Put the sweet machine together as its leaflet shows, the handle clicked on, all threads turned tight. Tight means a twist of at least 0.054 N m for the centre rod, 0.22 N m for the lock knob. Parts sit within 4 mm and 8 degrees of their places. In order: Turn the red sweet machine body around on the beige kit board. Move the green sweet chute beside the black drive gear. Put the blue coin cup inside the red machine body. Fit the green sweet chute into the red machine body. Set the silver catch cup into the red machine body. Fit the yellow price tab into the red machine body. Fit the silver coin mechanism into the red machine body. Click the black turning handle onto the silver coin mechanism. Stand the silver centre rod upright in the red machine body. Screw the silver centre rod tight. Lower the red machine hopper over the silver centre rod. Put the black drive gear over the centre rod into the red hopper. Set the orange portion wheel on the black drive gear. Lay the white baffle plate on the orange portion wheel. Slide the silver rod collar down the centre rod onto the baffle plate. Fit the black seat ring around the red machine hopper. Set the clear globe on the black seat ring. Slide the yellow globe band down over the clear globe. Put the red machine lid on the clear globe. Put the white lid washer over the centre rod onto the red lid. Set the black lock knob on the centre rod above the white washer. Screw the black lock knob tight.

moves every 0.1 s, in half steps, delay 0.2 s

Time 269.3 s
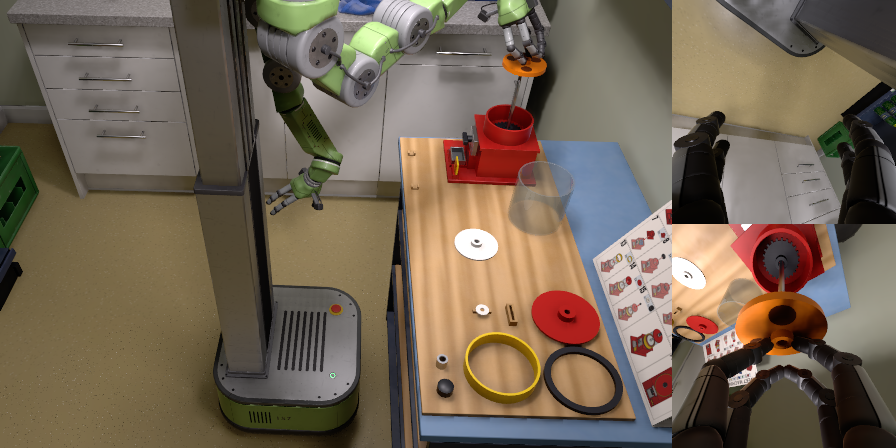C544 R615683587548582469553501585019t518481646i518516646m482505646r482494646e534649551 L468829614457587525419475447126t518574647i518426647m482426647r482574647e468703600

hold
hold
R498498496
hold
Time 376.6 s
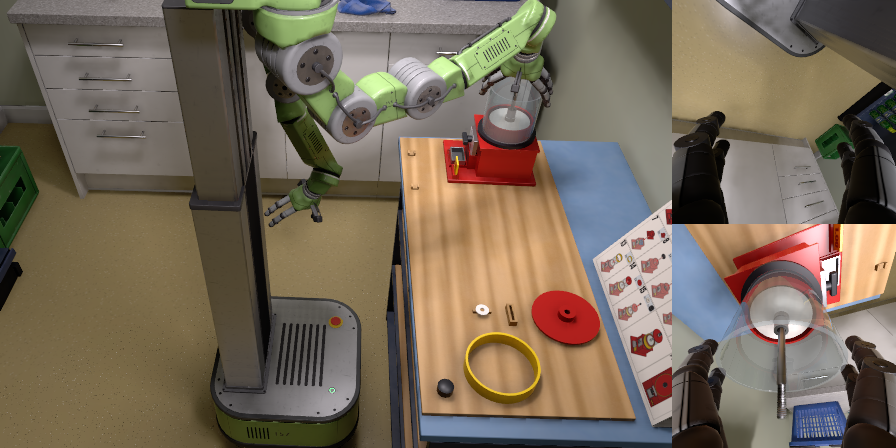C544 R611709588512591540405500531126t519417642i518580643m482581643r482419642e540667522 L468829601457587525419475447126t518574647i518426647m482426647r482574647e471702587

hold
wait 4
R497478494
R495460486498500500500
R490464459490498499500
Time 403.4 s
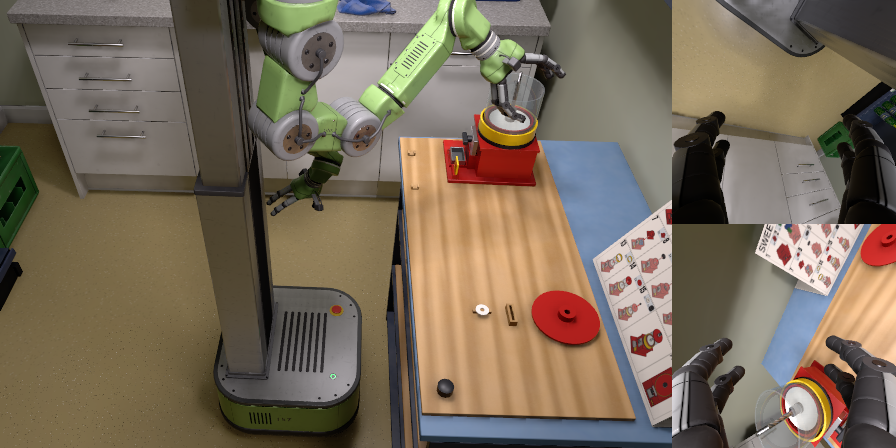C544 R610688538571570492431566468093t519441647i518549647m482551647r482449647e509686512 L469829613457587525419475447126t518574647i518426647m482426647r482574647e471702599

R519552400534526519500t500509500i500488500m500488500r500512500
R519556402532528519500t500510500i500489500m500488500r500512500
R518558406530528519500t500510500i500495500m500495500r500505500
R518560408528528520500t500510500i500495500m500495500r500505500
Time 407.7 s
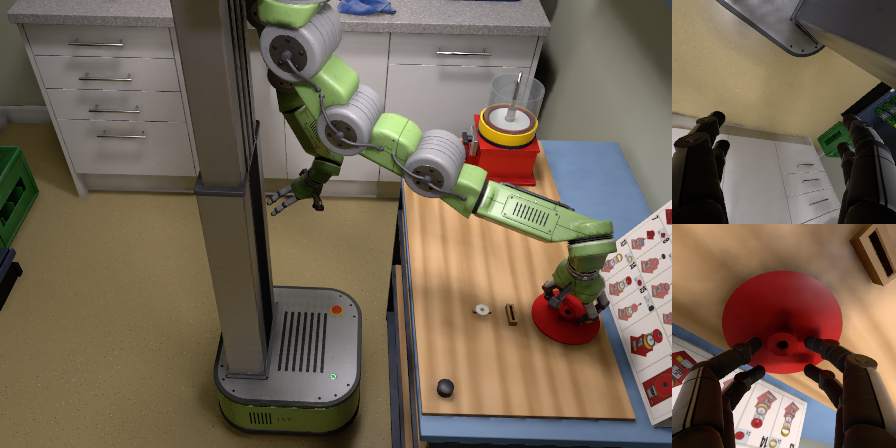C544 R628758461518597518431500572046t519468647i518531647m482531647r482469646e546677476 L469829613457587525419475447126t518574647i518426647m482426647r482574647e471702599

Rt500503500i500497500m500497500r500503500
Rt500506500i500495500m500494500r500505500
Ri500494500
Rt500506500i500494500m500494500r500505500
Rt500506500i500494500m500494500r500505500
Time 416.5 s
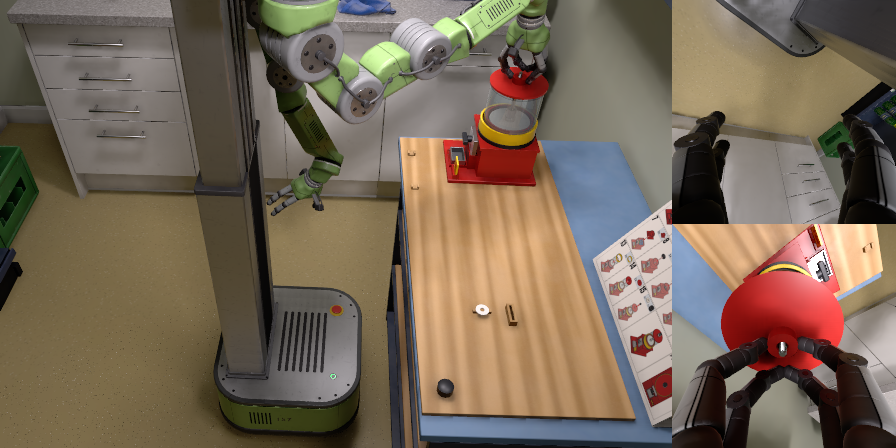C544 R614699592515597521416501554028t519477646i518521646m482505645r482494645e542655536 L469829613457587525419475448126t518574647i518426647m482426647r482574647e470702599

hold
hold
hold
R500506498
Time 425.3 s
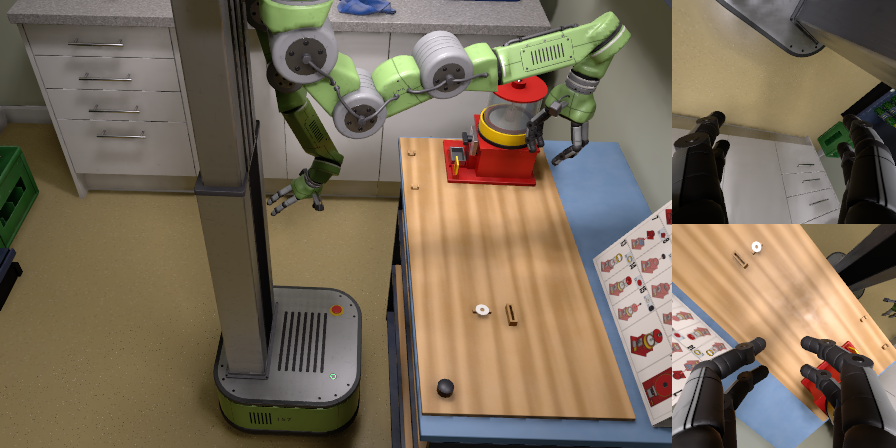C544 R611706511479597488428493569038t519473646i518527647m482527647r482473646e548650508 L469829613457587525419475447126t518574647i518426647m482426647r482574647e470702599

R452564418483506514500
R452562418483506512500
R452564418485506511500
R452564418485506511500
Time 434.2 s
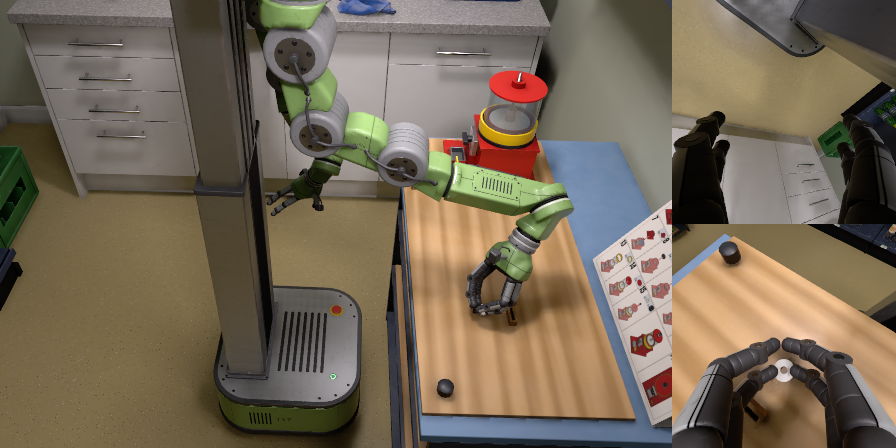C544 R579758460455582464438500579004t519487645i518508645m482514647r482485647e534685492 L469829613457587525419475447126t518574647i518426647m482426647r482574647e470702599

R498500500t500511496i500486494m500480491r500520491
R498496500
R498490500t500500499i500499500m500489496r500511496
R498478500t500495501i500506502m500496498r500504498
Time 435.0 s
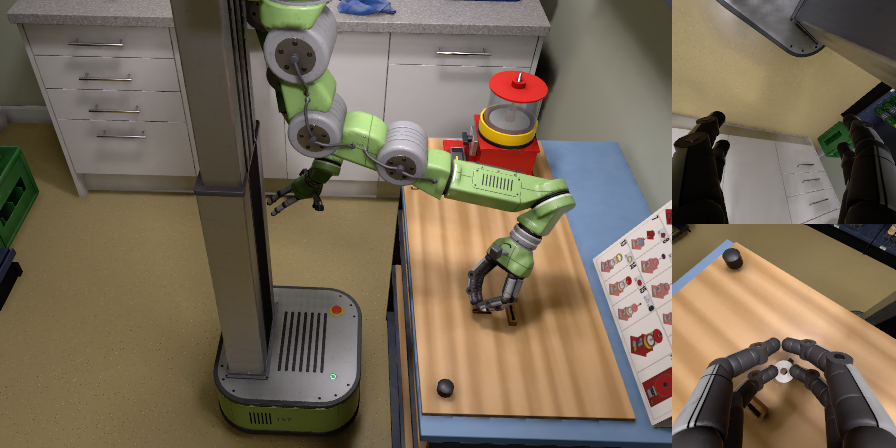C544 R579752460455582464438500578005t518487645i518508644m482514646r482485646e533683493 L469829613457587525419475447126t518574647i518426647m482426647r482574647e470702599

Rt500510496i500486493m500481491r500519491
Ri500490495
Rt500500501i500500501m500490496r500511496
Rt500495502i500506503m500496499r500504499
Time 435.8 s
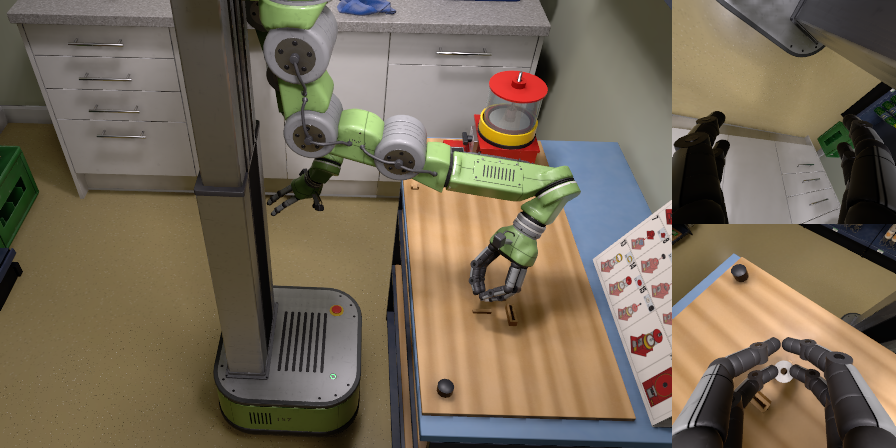C544 R579747460455582464438500578005t518487645i518508645m482514646r482485646e532681493 L469829613457587525419475447126t518574647i518426647m482426647r482574647e470702599

R507480535500488498500t500510496
R510476541500484498500t500505498i500493496m500483492r500517493
R513470551500480500500t500497501i500503501m500493497r500507497
R514466561500478500500t500495502i500506503m500496499r500504499e493494529 Le502500500
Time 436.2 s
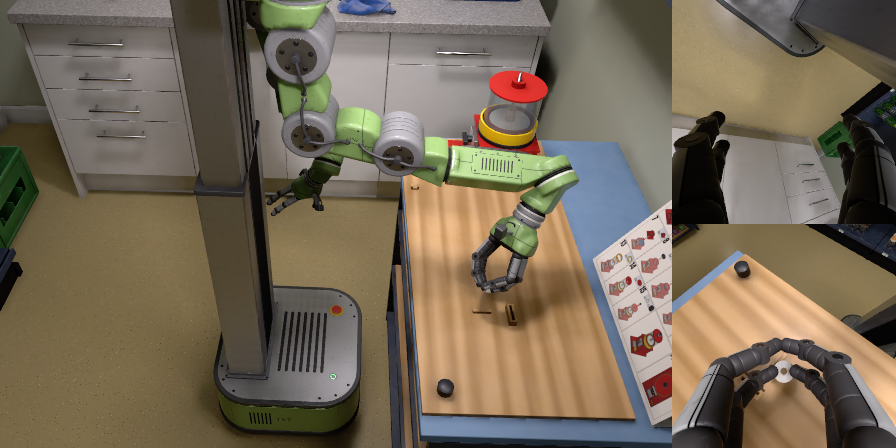C544 R581744466458582461432500573000t518492644i518503643m482514646r482485646e531680496 L469829613457587525419475447126t518574647i518426647m482426647r482574647e470702599

R516462567502476500500i500506502e493484531
R516460571502474500500t500501499i500499499m500491496r500510496e495476531
R517458573502472500500t500508497i500489495m500483493r500517493e497474532
R517458573500472500500t500510495i500486493m500481491r500519491e497476532 Le502500500
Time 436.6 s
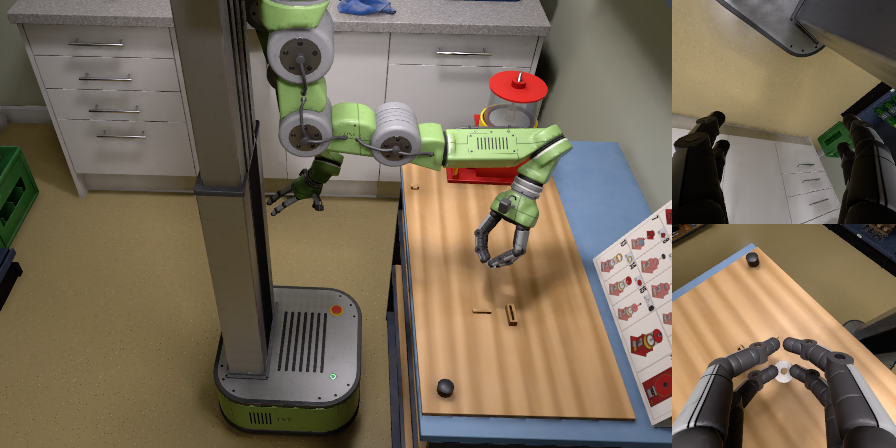C544 R585735481467583454419500559004t518488645i518508645m482514647r482485646e529677503 L469829613457587525419475447126t518574647i518426647m482426647r482574647e471702599

R519458573500472500500t500508497i500489495e501480532
R519458575502472500500t500501500i500498499m500488495r500513495
R517458573502474500500t500495502i500506502m500496498r500504498
R517458573502474500500
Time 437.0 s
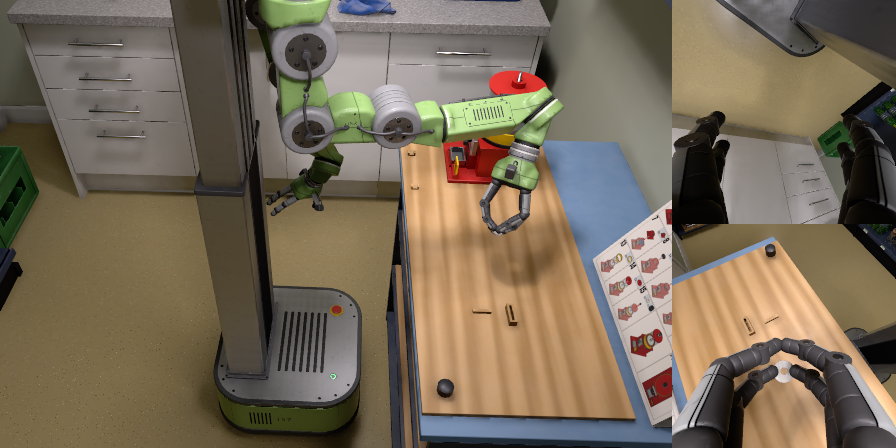C544 R589728494476583449410500543000t518492643i518503642m482514646r482485646e529672510 L469829613457587525419475448126t518574647i518426647m482426647r482574647e472702599

R516458571502472500500t500498501i500503502m500494498r500506498
R519458573502472500500t500505498i500494498m500487495r500513495
R516460571502472500500t500510495i500486493m500481491r500519491
R516458571502472500500t500510496
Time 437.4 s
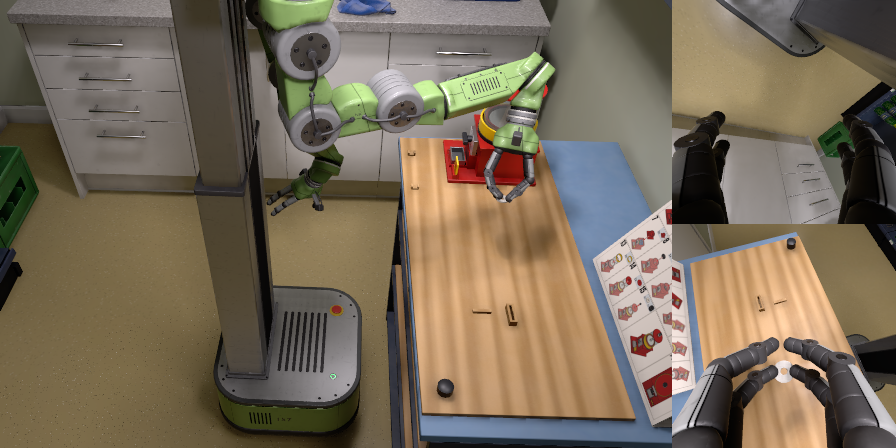C544 R594718512488583446402500521002t518489645i518507644m482514646r482485646e530668517 L469829613457587525419475447126t518574647i518426647m482426647r482574647e472702599

R516458571502472500500t500505498i500493496m500483492r500517493
R516458571502472500500t500497501i500503501m500493497r500507497
R516458571502472500500t500495502i500506503m500496499r500504499
R516458571502474498500
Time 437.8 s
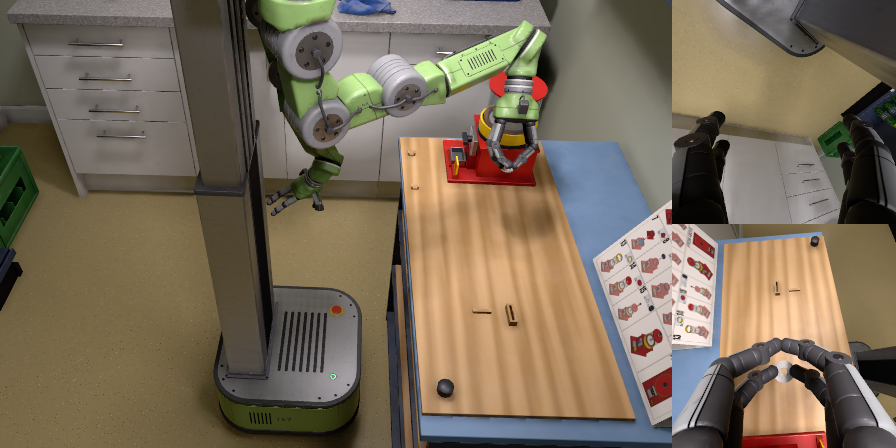C544 R597711525498584445400500503000t518492644i518504642m482514646r482485646e531664524 L469829613457587525419475447126t518574647i518426647m482426647r482574647e472702599

R518458571502474498500t500501500i500499500m500491497r500509497
R518458571502472500500t500508497i500489495m500483493r500517493
R516458569502472500500t500510495i500486493m500481491r500519491
R516456569502472500500t500508496
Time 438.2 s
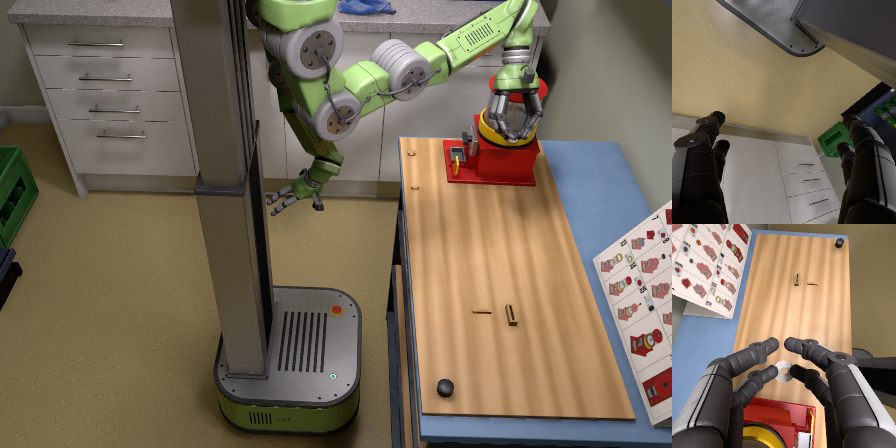C544 R602702541509584447401500483002t518489645i518507644m482514647r482485646e533659532 L469829613457587525419475448126t518574647i518426647m482426647r482574647e472702599

R516456571502472500500t500501499i500498499m500488495r500512495
R516458571502472500500t500495502i500506503m500496499r500504499
R516458569502472500500i500506502m500496498
R516458569502470500500t500498501i500504501m500494498r500506498
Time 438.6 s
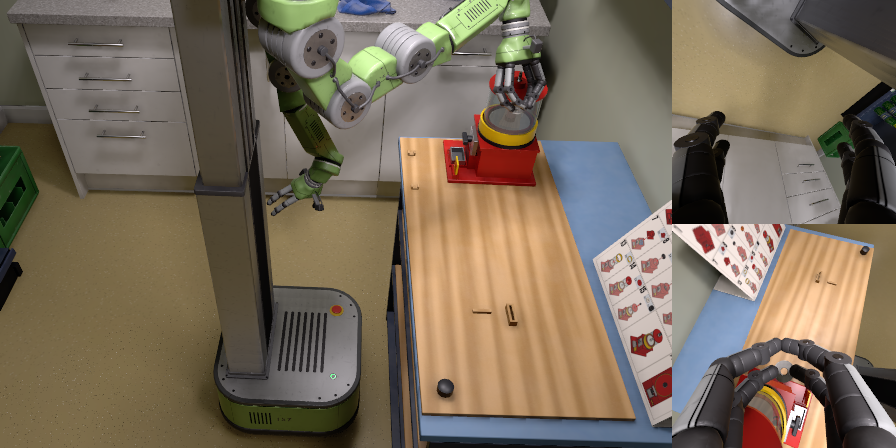C544 R607692558520585451408500461000t518490644i518504643m482514647r482485646e536655540 L469829613457587525419475448126t518574647i518426647m482426647r482574647e472702599

R516458567502472498500t500505498i500494497m500487494r500513495
R516460567502472498500t500510495i500486493m500481491r500519491
R516462565502474500500t500510496
R515468559502478500500t500505498i500493496m500483492r500518492
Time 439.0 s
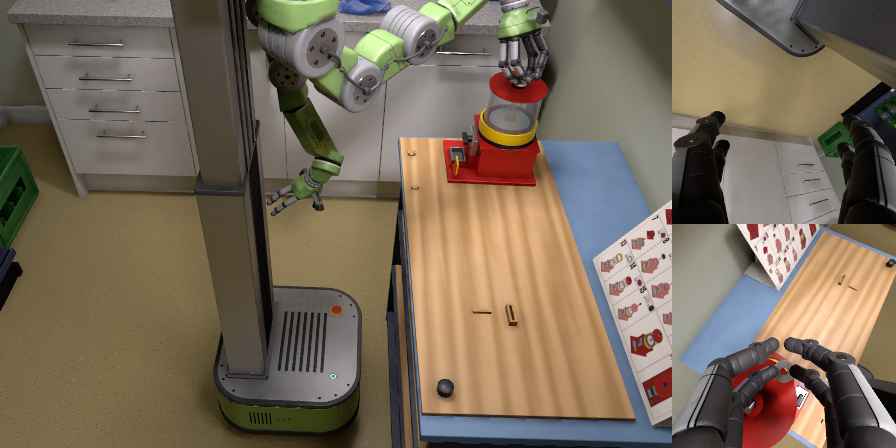C544 R610685572529585456416500445000t518490644i518505643m482514646r482485646e538649549 L469829613457587525419475448126t518574647i518426647m482426647r482574647e472702599

R512480549502484500500t500497501i500503501m500493497r500507497
R507492535502488500500t500495502i500506503m500496499r500504499
R503500516m500496498r500504498
R500506502t500501499i500499499m500491496r500510496
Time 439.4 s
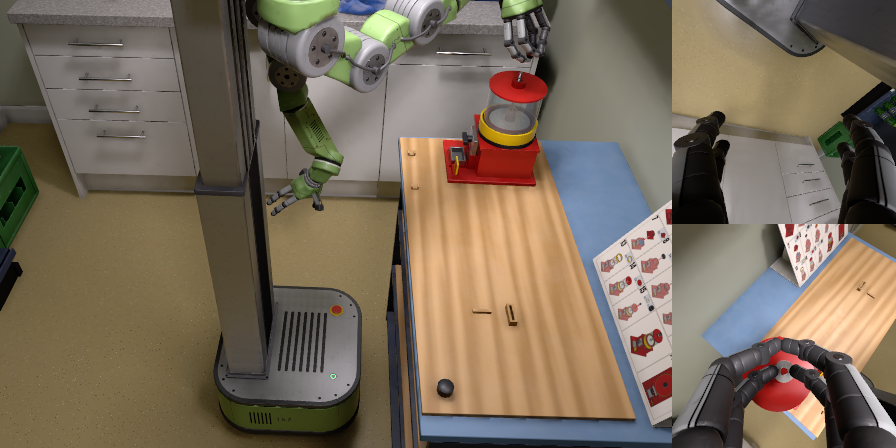C544 R614679584534585461425499434000t518490644i518505643m482514646r482485646e540643555 L469829613457587525419475448126t518574647i518426647m482426647r482574647e472702599

R498508498t500508497i500489495m500484493r500517493
R496508496t500510495i500486493m500481491r500519491
Rt500508497i500489495
R498504498t500501499i500498499m500488495r500513495
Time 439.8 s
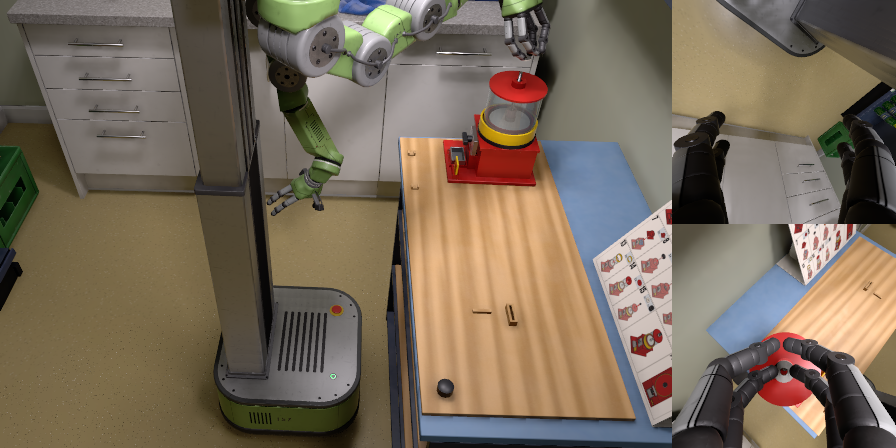C544 R614681586535585462426500433000t518491644i518504642m482514646r482485646e540643555 L469829613457587525419475448126t518574647i518426647m482426647r482574647e472702599

R498502498t500495502i500506503m500496499r500504499
hold
R498500496t500498501i500504502m500494498r500506498
Rt500505498i500494497m500487495r500513495
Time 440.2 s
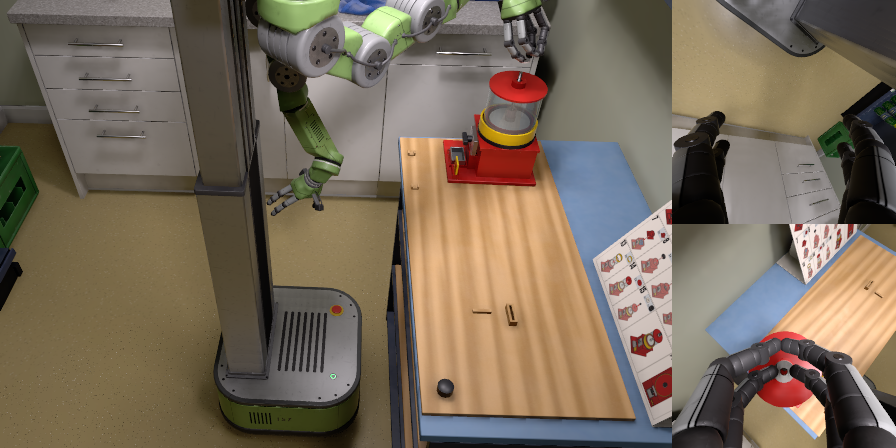C544 R614682586535585462426500433000t518489644i518505643m482514646r482485646e540644555 L469829613457587525419475448126t518574647i518426647m482426647r482574647e472702599

Rt500510496i500486493m500481491r500519491
Rt500510496
Rt500505498i500493496m500483492r500517492
Rt500497501i500503501m500493497r500507497
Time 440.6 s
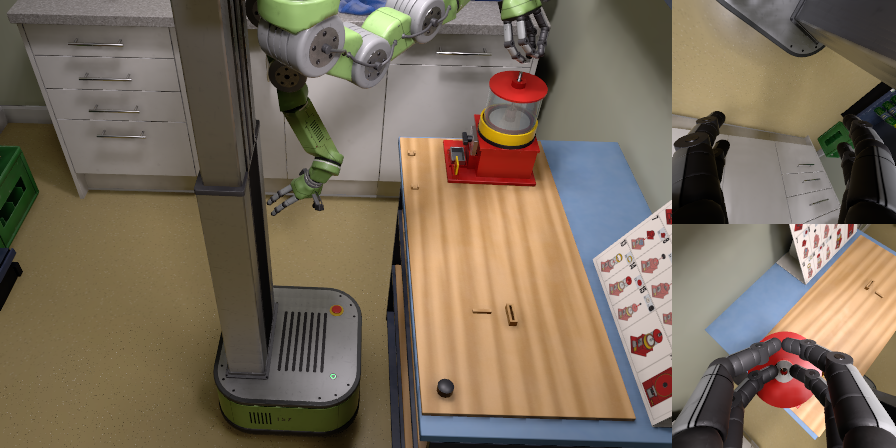C544 R614682585535585462426500433000t518492644i518504643m482514646r482485646e540644555 L469829613457587525419475448126t518574647i518426647m482426647r482574647e472702599

Rt500495502i500506503m500496499r500504499
Rm500496498
R496498496t500501499i500499499m500491496r500509496
R495498494t500508497i500489495m500483493r500517493
Rt500510495i500486493m500481491r500520491
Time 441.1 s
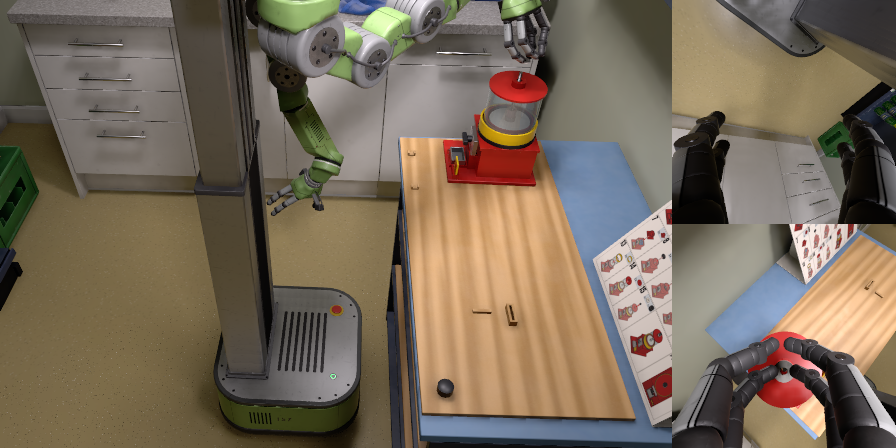C544 R614682585535585462426500433004t518488645i518508645m482514646r482485647e540644555 L469829613457587525419475448126t518574647i518426647m482426647r482574647e472702599

Rt500508497
Rt500501499i500498499m500488495r500513495
Rt500495502i500506503m500496499r500504499
hold
Rt500497501i500504502m500495498r500505498
Rt500505498i500494497m500488495r500512495
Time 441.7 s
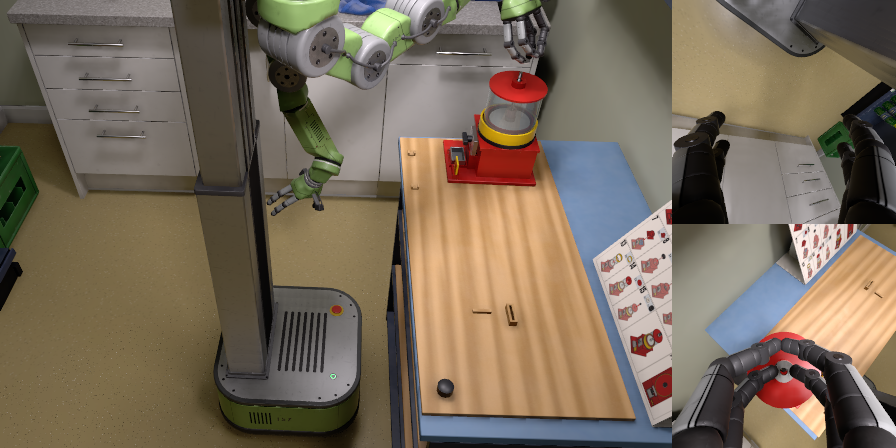C544 R614682585535585462426500433000t518489644i518505644m482514646r482485647e540645554 L469829613457587525419475448126t518574647i518426647m482426647r482574647e472702599

Rt500511496i500486493m500481491r500519491
Rt500510496
Rt500506498i500492496m500482492r500518492
R498500498t500498501i500502501m500492497r500508497
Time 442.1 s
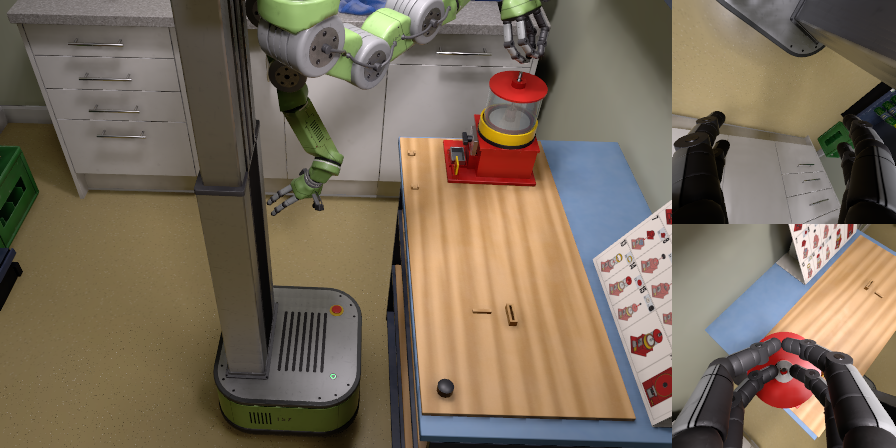C544 R614682585535585462426500433000t518492644i518504643m482514646r482485646e540645554 L469829613457587525419475448126t518574647i518426647m482426647r482574647e472702599

R498510498502500502500t500495501i500506502m500496498r500504498
R500520498504500504500t500495501
R500528498t500499500i500501500m500492497r500508497
R498530498502500502500t500507498i500491496m500485494r500515494
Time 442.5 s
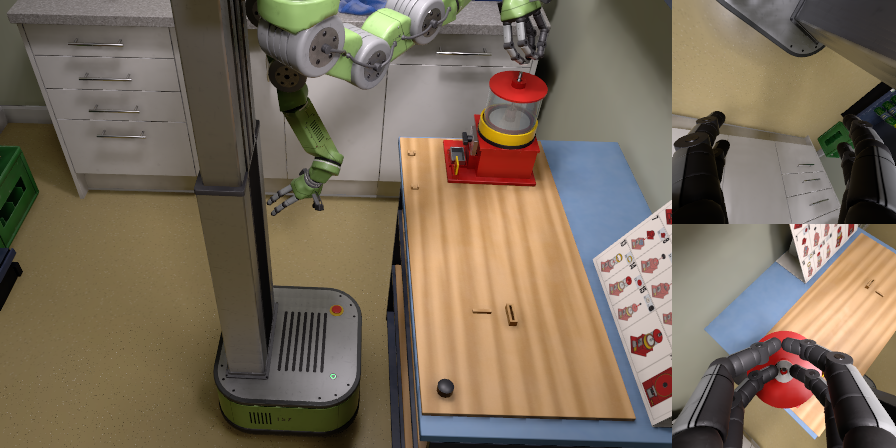C544 R614684585534586463426500433004t518488645i518508644m482514646r482485646e540645554 L469829613457587525419475448126t518574647i518426647m482426647r482574647e472702599

R496526498t500510495i500486493m500481491r500519491
R498520498t500509496
Rt500503499i500496498m500486494r500515494
Rt500495502i500506503m500496499r500504499
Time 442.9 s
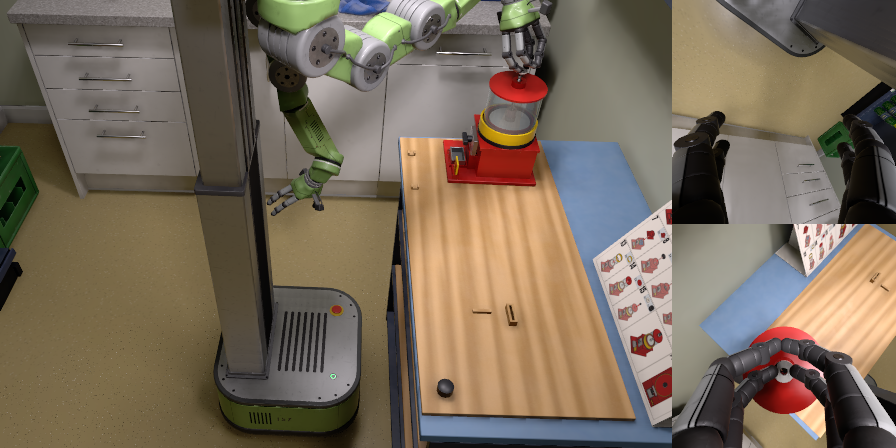C544 R614690585533587463426500433000t518492643i518503642m482514646r482485646e540648554 L469829613457587525419475448126t518574647i518426647m482426647r482574647e472702599

hold
hold
Rt500504499i500495498m500488495r500511496
Rt500510496i500487493m500481491r500518492
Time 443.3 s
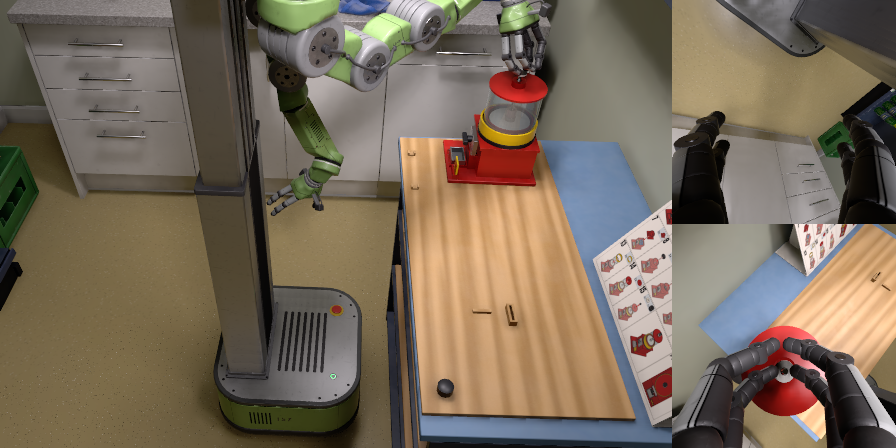C544 R614691585533587463426500433005t518487645i518508645m482514647r482485646e540648554 L469829613457587525419475448126t518574647i518426647m482426647r482574647e472702599

Rt500510496i500486493m500480491r500519492
Ri500490495
R498500498t500499500i500501501m500490496r500509497
R498508498t500495502i500506503m500496498r500504499
R496516498
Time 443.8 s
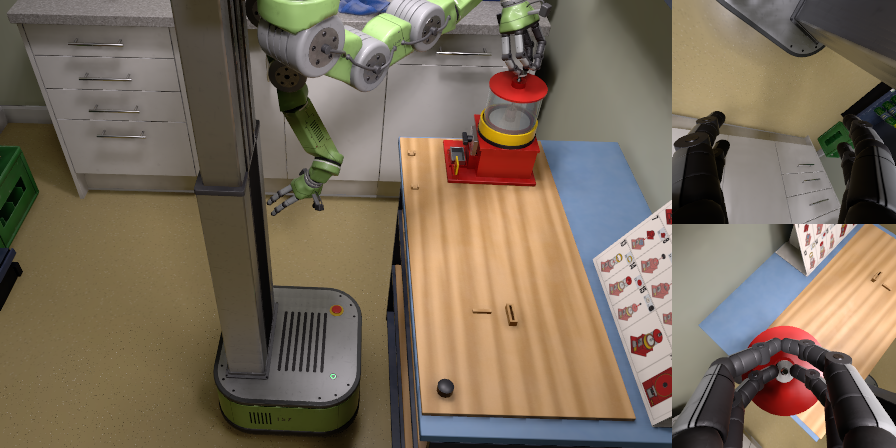C544 R614691585533587463426500433000t518491644i518504643m482514647r482486646e540648554 L469829613457587525419475448126t518574647i518426647m482426647r482574647e472702599

R496520498t500497501
R498514498t500504498i500495497m500488495r500511495
R498508498t500510495i500486493m500481491r500518491
Rt500510496m500480491r500519491
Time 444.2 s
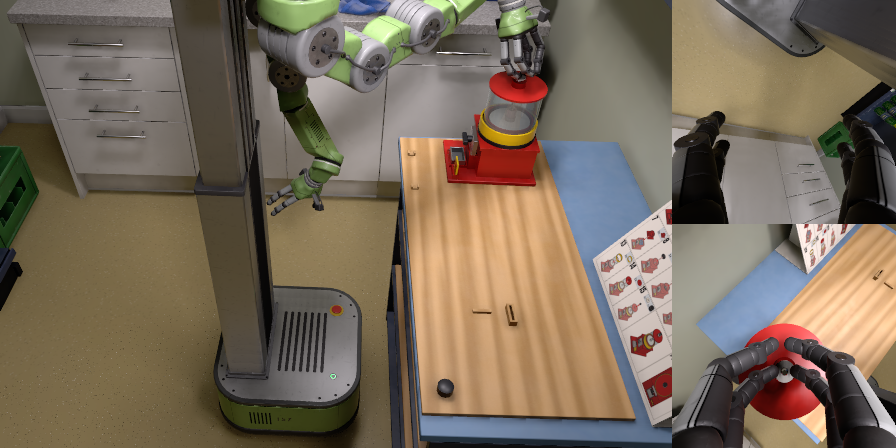C544 R614694585533587463426500433001t518489644i518506644m482514646r482486646e540650554 L469829613457587525419475448126t518574647i518426647m482426647r482574647e472702599

hold
Rt500499501i500501501m500490497r500509497
Rt500495502i500506503m500495499r500503499
Rm500495498
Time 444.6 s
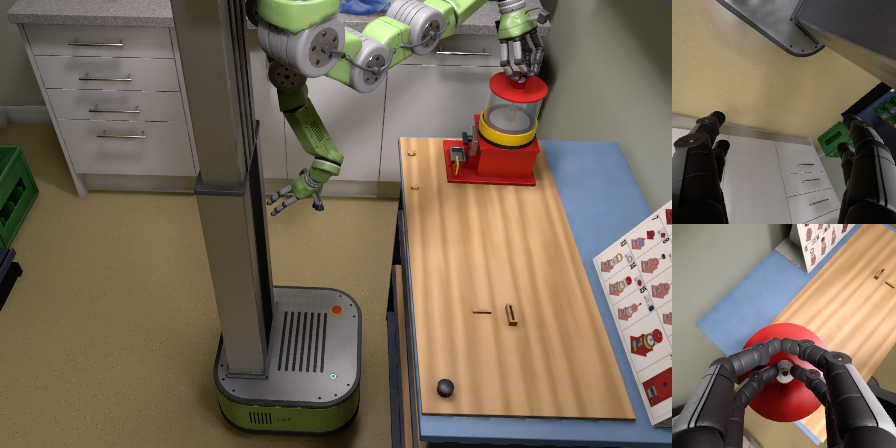C544 R614695585533587463426500433000t518491644i518504643m482514647r482486646e540650554 L469829613457587525419475448126t518574647i518426647m482426647r482574647e472702599

Rt500498501i500504501m500494498r500504498
Rt500499500m500495498
Rt500495500i500507501m500501499r500498499
Rt500488501i500515502m500509500r500491500
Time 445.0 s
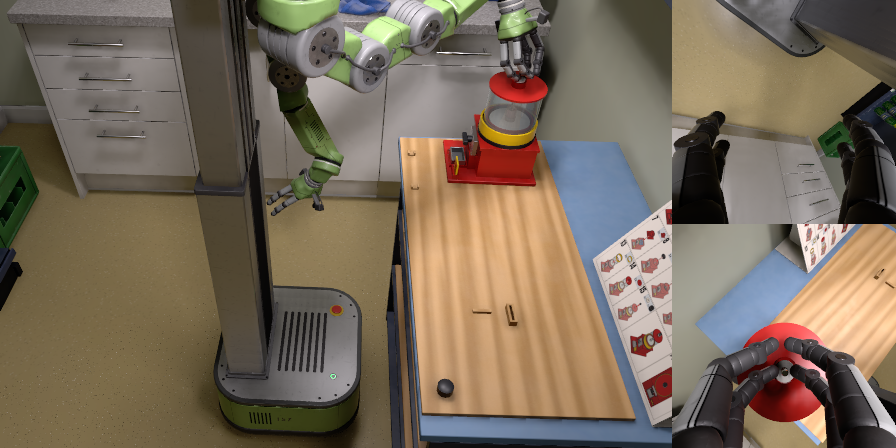C544 R614695585533587463426500433005t518487645i518509645m482514647r482486646e540650554 L469829613457587525419475448126t518574647i518426647m482426647r482574647e472702599

Rt500487501i500517502m500512500r500488501
Ri500513501m500511501r500489501
hold
R498498496m500503500
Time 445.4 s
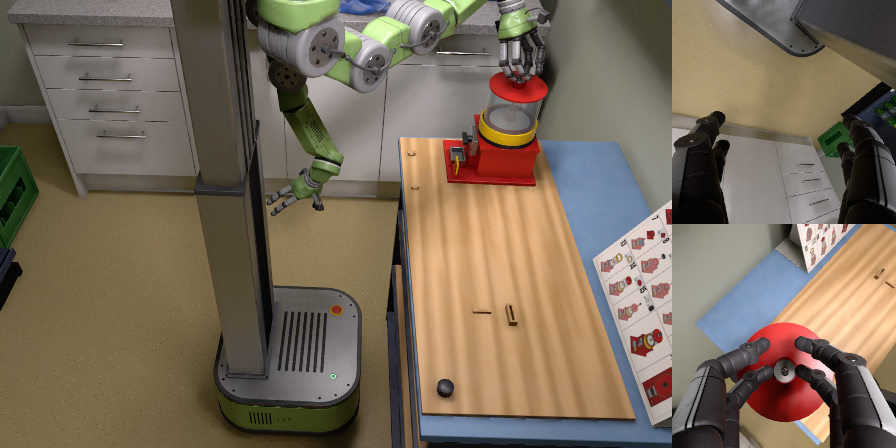C544 R614695586533587463426500433033t518475646i518524647m482524647r482476647e540650554 L469829613457587525419475448126t518574647i518426647m482426647r482574647e472702599

hold
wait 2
R492478503
R488460503502502500500
R497462472506506499500
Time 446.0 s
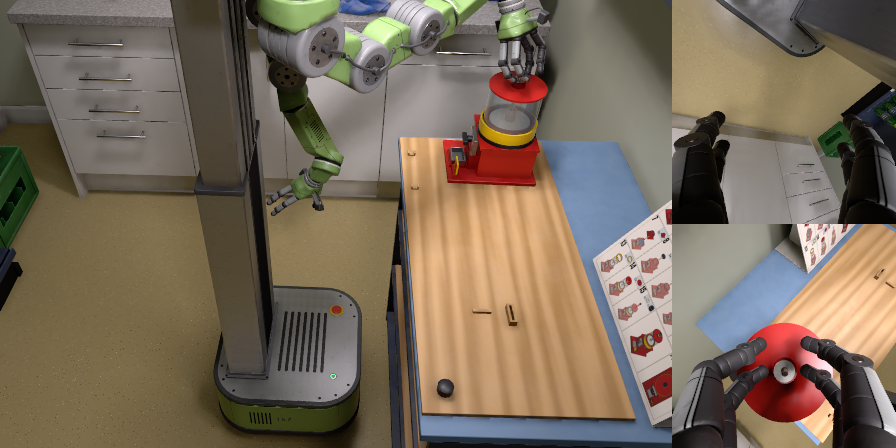C544 R614693586533587463426500433037t518474646i518527647m482527647r482473647e540650554 L469829613457587525419475448126t518574647i518426647m482426647r482574647e472702599

R508480431508512499500t500497500i500503500m500503500r500498500
R509490401512518499500
R502496385512520499500m500502500r500498500
R495498380512520499500
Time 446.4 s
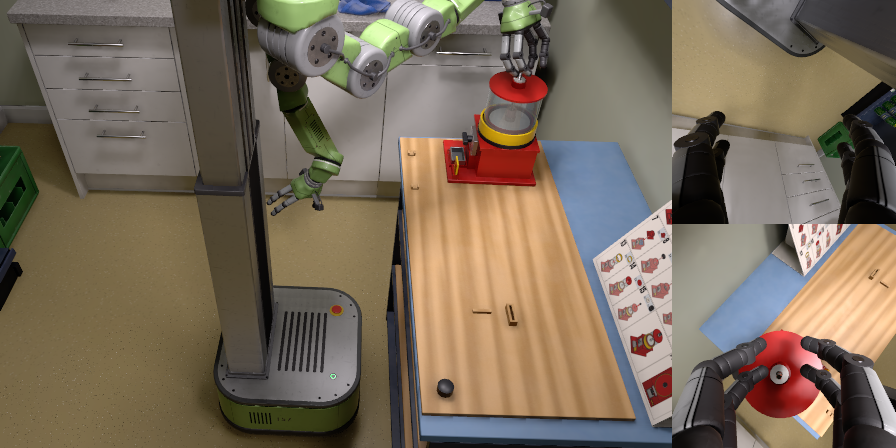C544 R615688578532588466422503437040t518472646i518528647m482528647r482472647e540653546 L469829613457587525419475448126t518574647i518426647m482426647r482574647e472702599

R492498384512518499500
R490498386510520499500
R490500384510520501500
R488504385510520501500
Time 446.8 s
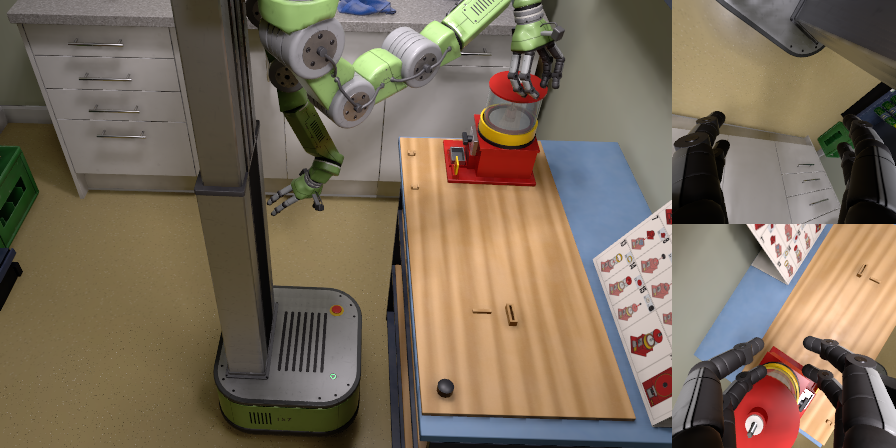C544 R614688550528591471414511451043t518471646i518530647m482529647r482471647e536660531 L469829613457587525419475447126t518574647i518426647m482426647r482574647e472702599

R486508385510520501500
R482514385510520501500
R476516388512520501500
R470522390510520501500
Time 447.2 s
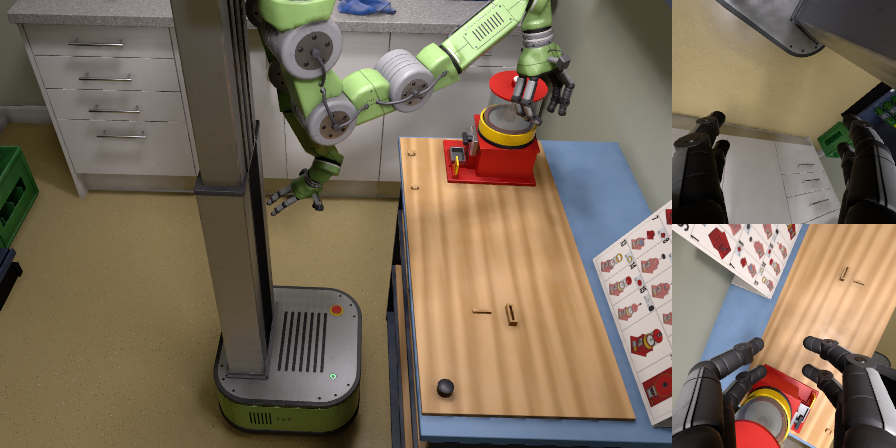C544 R612690526524594475408514464043t518471646i518530647m482529647r482471647e532665517 L469829613457587525419475447126t518574647i518426647m482426647r482574647e472702599

R466526393510520503500
R463532397510520503500
R461536401508522501500
R457542403508522501500
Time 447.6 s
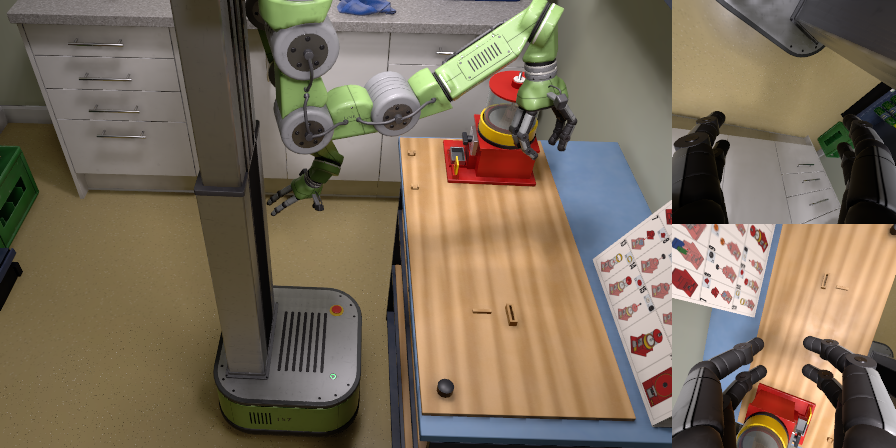C544 R605696504519596480403515479043t518471646i518530647m482529647r482471647e525669505 L469829613457587525419475447126t518574647i518426647m482426647r482574647e472702599

R453546408508520503500
R452548410508520503500
R450550410508520503500
R450552410508520503500
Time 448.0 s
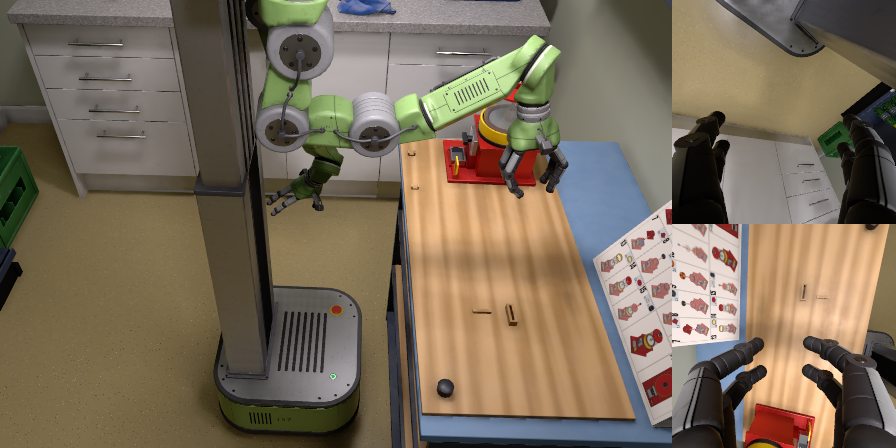C544 R597704486516597483401515493043t518471646i518530647m482529647r482471647e516676497 L469829613457587525419475447126t518574647i518426647m482426647r482574647e472702599

R450550412508520503500
R450550412508522503500
R450552412506522503500
R450552414506520503500
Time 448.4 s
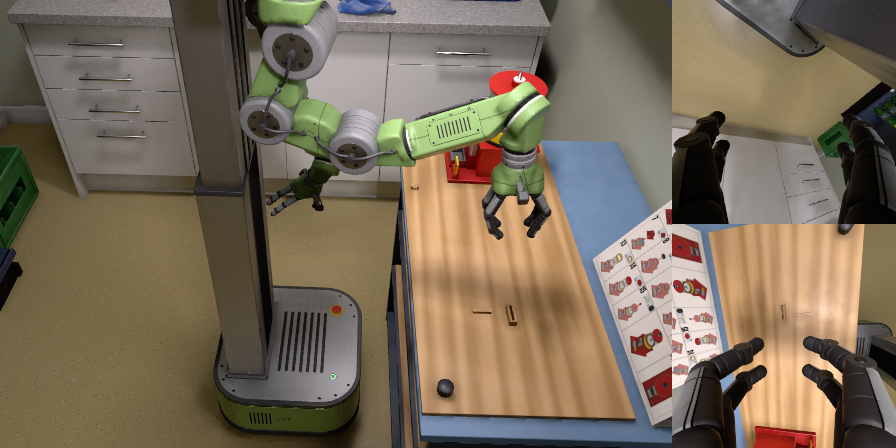C544 R585716465511599489401512511043t518471646i518530647m482529647r482471647e509681492 L469829613457587525419475447126t518574647i518426647m482426647r482574647e472702599

R448552412507520505500
R450550412507520505500
R450550412507522505500
R450550412506522503500
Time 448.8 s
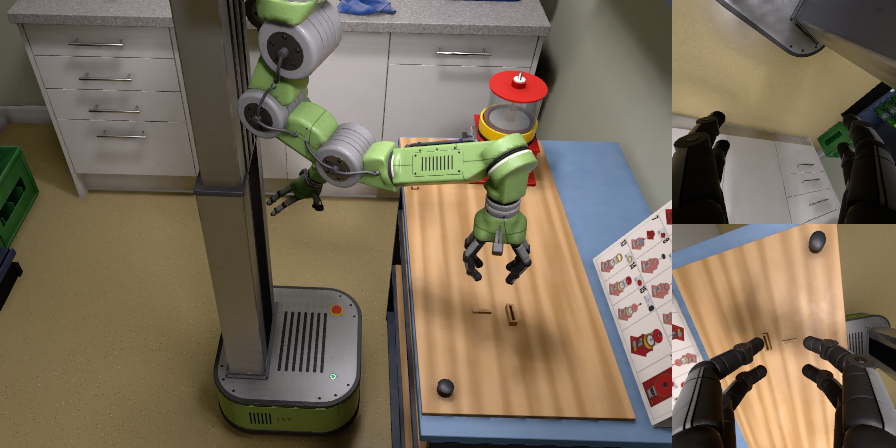C544 R575727446506600494404508527043t518471646i518530647m482529647r482471647e506685487 L469829613457587525419475447126t518574647i518426647m482426647r482574647e472702599

R452550414504520504500
R452550414505520506500
R452550416505520506500
R460546431502514504500
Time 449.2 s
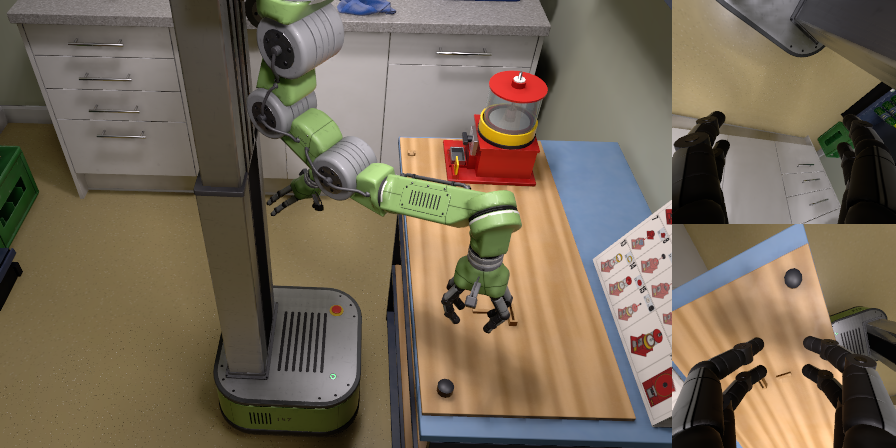C544 R566737430503600498408504540043t518471646i518530647m482529647r482471647e507687480 L469829613457587525419475447126t518574647i518426647m482426647r482574647e472702599

R472542452500508502500
R486528477
R495516494498502500500
R500506502
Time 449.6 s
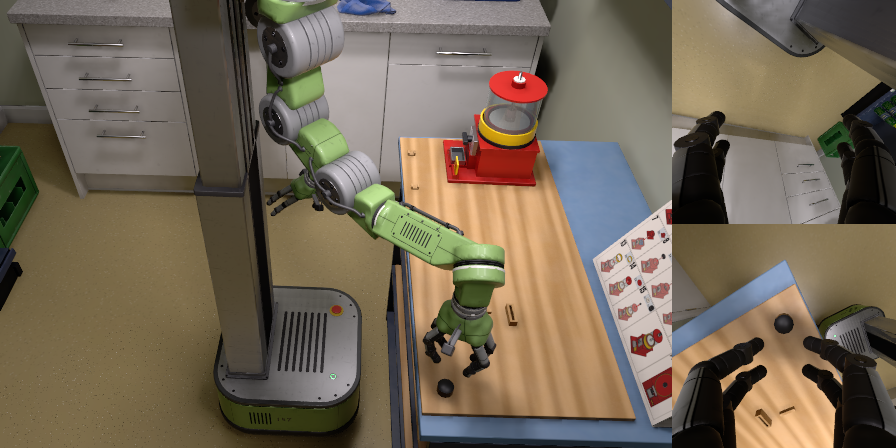C544 R558747417500600501412500548043t518471646i518530647m482529647r482471647e507689474 L469829613457587525419475447126t518574647i518426647m482426647r482574647e472702599

R500504504
R500504504
R500506502
hold
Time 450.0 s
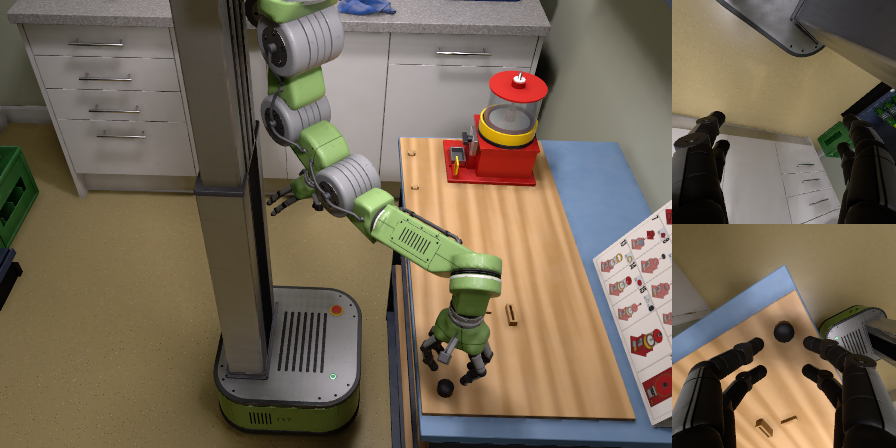C544 R558749417500600500413500548043t518471646i518530647m482529647r482471647e507690475 L469829613457587525419475447126t518574647i518426647m482426647r482574647e472702599

R498502500
hold
R498500502
hold
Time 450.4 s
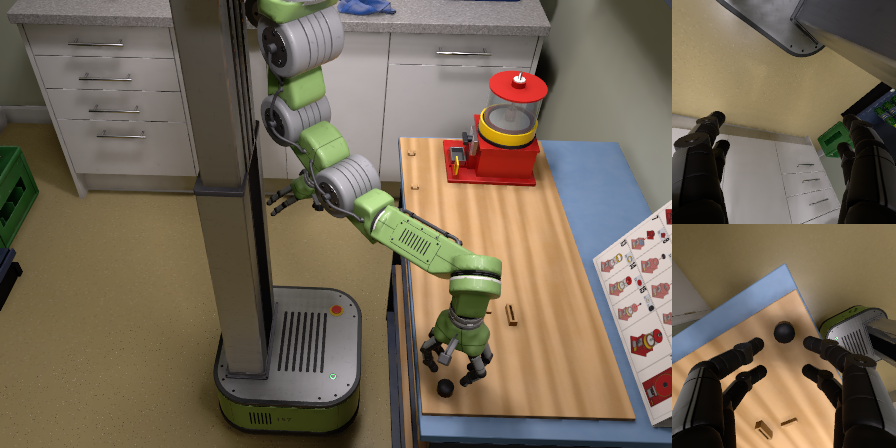C544 R558750417500600500412500548043t518471646i518530647m482529647r482471647e507690475 L469829613457587525419475447126t518574647i518426647m482426647r482574647e472702599

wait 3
R500498504
R501498506
R500500504
hold
hold
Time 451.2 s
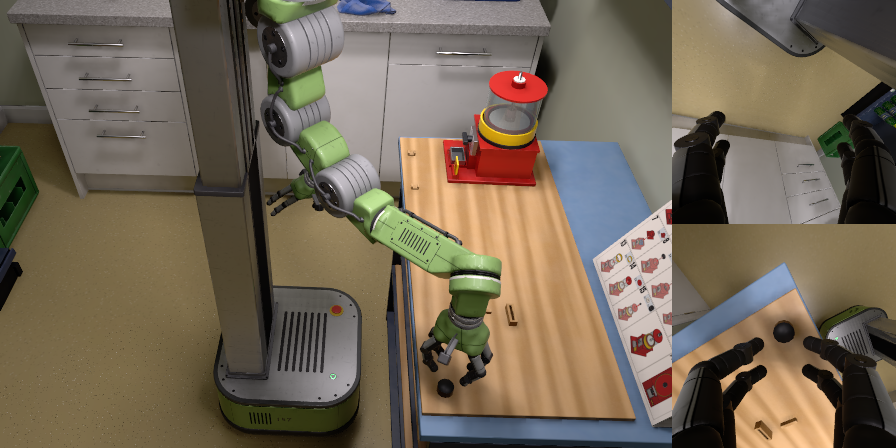C544 R559750417500600500412500548043t518471646i518530647m482529647r482471647e507690475 L469829613457587525419475447126t518574647i518426647m482426647r482574647e472702599

R500516502500502500500
R500534502500506500500
R500544502
R500542502500502500500
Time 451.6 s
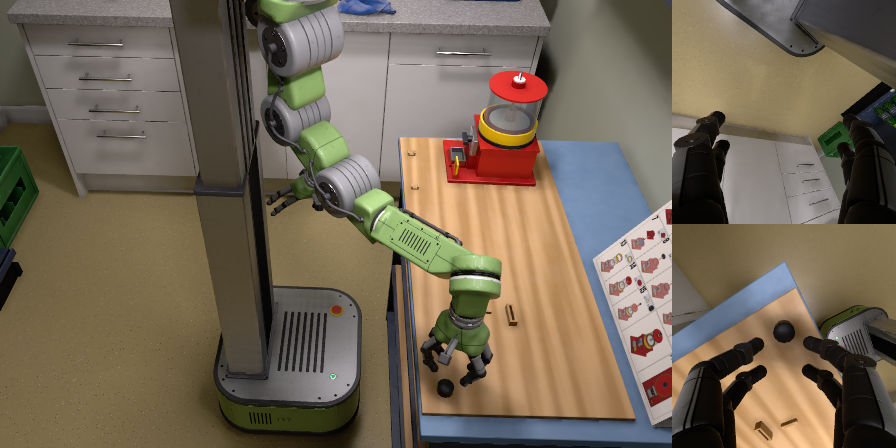C544 R559753417500600500413500549043t518471646i518530647m482529647r482471647e507691475 L469829613457587525419475447126t518574647i518426647m482426647r482574647e472702599

R498534502
R498524502
R498512500
hold
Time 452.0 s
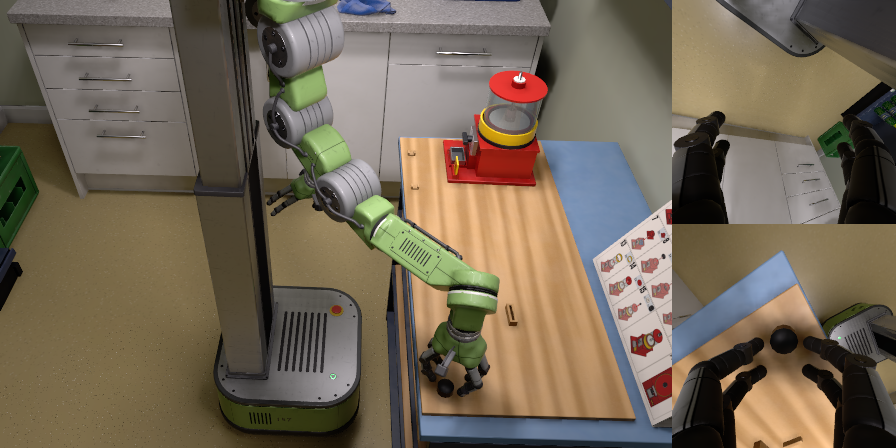C544 R559761417500600500414500551043t518471646i518530647m482529647r482471647e508693474 L469829613457587525419475447126t518574647i518426647m482426647r482574647e472702599

hold
Rt500502500i500497500m500497500r500503500
Rt500508500i500491500m500491500r500509500
Rt500511500i500488500m500488500r500512500
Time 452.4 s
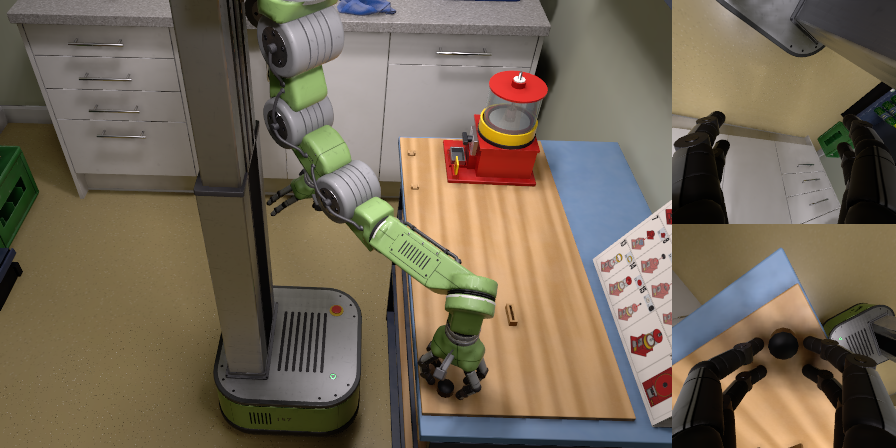C544 R559762417500600500414500551042t518471646i518529647m482529647r482471647e508693474 L469829613457587525419475447126t518574647i518426647m482426647r482574647e472702599

Rt500511500i500488500m500488500r500512500
Rt500509500
Rt500503498i500493497m500495498r500504498
Rt500507496i500486494m500491495r500509495
